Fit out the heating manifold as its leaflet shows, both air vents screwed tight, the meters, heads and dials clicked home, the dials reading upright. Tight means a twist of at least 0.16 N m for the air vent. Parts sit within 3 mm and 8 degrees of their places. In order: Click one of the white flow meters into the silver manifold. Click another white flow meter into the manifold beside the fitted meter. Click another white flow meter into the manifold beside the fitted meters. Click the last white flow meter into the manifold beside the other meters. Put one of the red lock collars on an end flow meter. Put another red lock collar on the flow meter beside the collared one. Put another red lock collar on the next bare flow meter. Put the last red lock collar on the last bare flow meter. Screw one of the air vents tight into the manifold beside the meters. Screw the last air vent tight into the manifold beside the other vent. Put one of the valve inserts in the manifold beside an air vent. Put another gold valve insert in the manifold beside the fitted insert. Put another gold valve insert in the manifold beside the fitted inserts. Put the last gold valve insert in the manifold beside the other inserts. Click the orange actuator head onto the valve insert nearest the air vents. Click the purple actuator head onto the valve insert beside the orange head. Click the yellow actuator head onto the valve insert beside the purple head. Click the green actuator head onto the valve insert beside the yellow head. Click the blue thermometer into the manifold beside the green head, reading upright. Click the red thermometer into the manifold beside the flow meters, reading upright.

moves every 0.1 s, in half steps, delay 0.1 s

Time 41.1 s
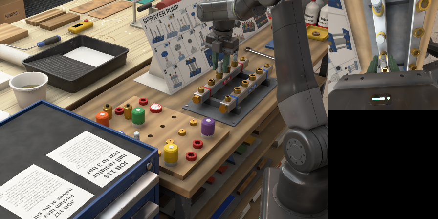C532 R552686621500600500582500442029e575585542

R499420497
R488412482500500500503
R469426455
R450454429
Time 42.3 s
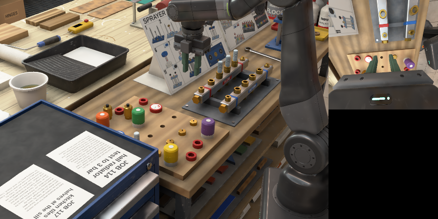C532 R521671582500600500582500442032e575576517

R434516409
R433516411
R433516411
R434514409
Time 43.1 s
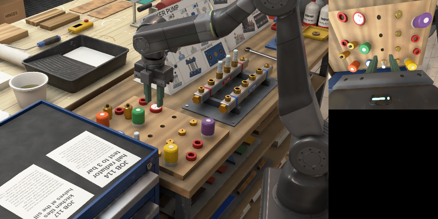C532 R492678544500600501582500442032e565577506

R446528427
R461534447
R481536473
R495530491
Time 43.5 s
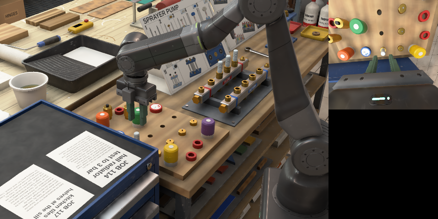C532 R481685531500600500582500442032e557580502

R501520498
R503508499
hold
hold
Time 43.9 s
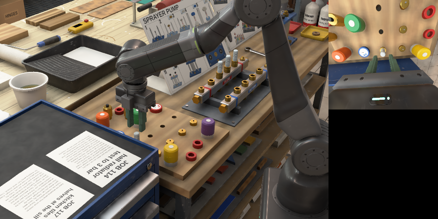C532 R481689530500600500582500442032e554581502

R502502501
R502516501
R502534501
R502554501
R503562499
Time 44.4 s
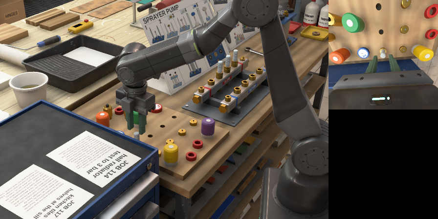C532 R481691530500600500582500442032e552582502

R503546499
R504526500500500500476
R504510502
R502502501
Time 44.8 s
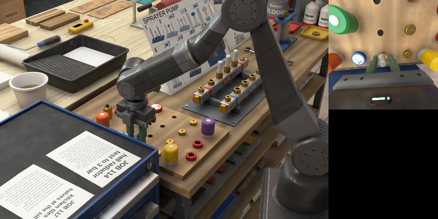C532 R481703530500600500582500442032e547585503

hold
hold
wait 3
R501484498
R501466498
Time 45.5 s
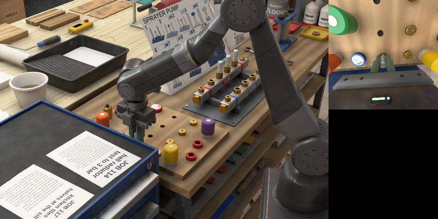C532 R481703530500600500582500442015e547585503

R503444499
R505428504
R520424524
R539430547
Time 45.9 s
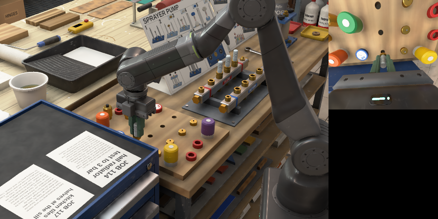C532 R481692531500600500582500442015e553582503

R554450568
R564472581
R568484585
R568488585
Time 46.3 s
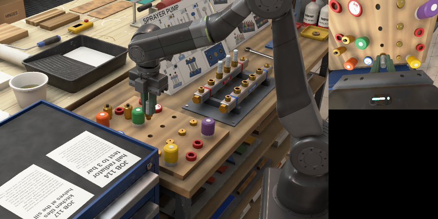C532 R492682544500600500582500442015e563578506

R568488585
R568490585
R568490585
R568490585
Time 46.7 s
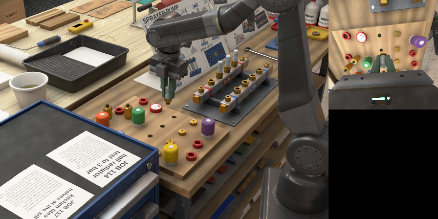C532 R506679562500600499582500442015e569576511

R568488587
R568488587
R568488585
R567488584
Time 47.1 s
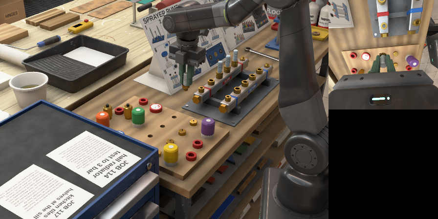C532 R521677581500600499582500442015e573576517

R567490584
R567494582
R562502576
R552514563
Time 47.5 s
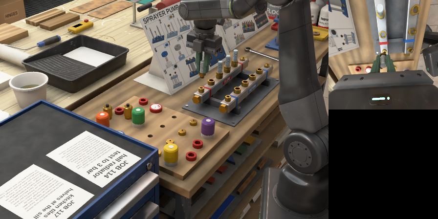C532 R535675599500600499582500443015e575578525

R531524539
R514528514
R502520501
R501512498
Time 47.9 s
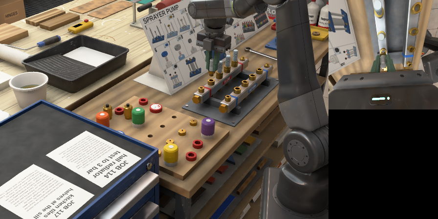C532 R543680609500600500582500442015e575580532

R501506498
hold
hold
hold
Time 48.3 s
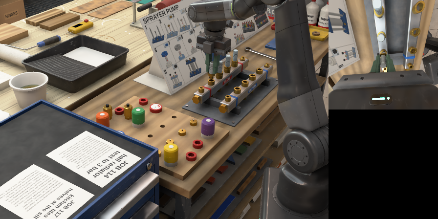C532 R543682609500600500582500442015e575581533

R501504498
R501510498
R501514498
R501514498
R501516498
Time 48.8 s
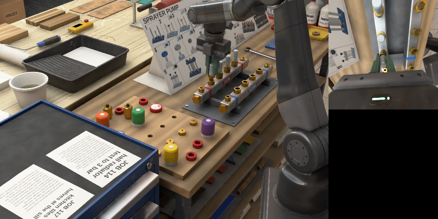C532 R543684609500600500582500442015e574581534

R501520498
R501518498
R499518497
hold
